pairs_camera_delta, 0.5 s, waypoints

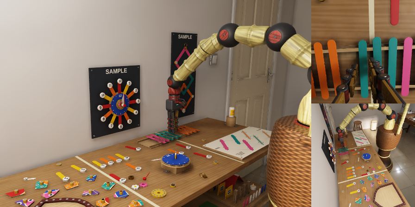R 106 148 1571, 0 98 22, -72 15 -67, 22. Base. Camera 527, 1 -98 -21

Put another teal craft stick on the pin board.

position x=-5 y=+18 z=+9 rotation rx=-0.2 ry=-0.1 rz=+0.4 | base forward=+0 left=+0 turn_left=+0.0
